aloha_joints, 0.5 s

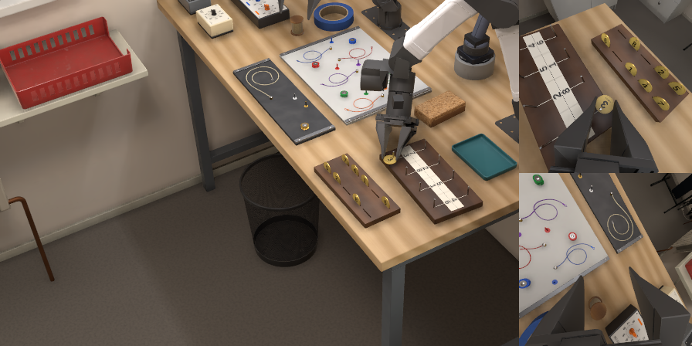R joints -32 -15 130 48 62 79, 335 -333 117, 47 26 -84, 86 -34 38, 75. L joints 42 18 122 40 132 -95, 389 204 38, 45 49 -75, 71 -71 -5, 29. Camera 1228 1436 1334, -29 -69 -67, -89 45 -8
[0.725, 0.309, 2.122, 0.704, 2.299, -1.652, 0.38, -0.562, -0.269, 2.262, 0.846, 1.079, 1.377, 1.00]

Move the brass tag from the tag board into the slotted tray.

[0.724, 0.245, 2.067, 0.812, 2.294, -1.632, 0.35, -0.562, -0.269, 2.262, 0.846, 1.079, 1.377, 1.00]
